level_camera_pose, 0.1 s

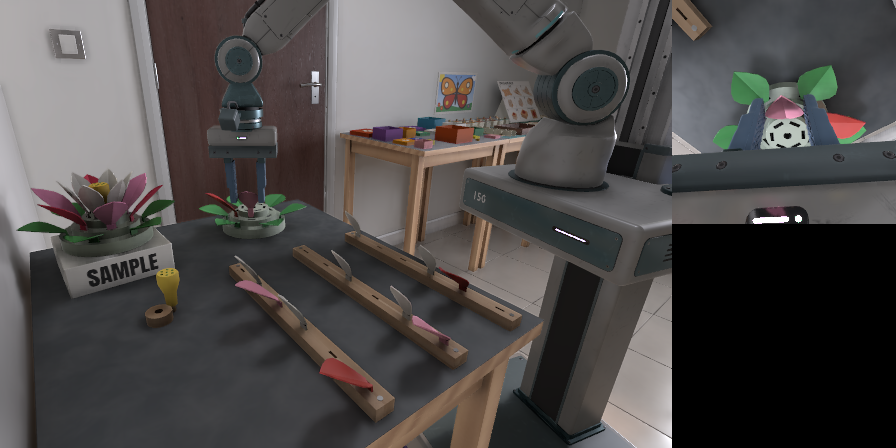R -155 211 663, 0 100 1, -100 0 -10, 38. Base. Camera 1080, 1 37 93, 100 -2 0
R461553416500600501400500490038 B500500500

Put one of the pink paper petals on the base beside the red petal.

R461554416501600501400501491037
